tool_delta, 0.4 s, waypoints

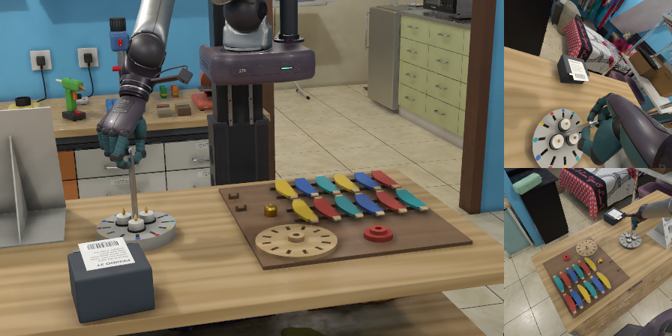R -247 415 1326, 0 100 0, -39 0 -92, 5, tips 20 33 105, 18 61 108, 7 45 69, -10 41 62, -22 41 56. Base. Camera 561, -1 30 95, 100 3 0

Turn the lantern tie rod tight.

R500500499500500500496t488503500i510496500m500500499r500500500l500500500 B500500500
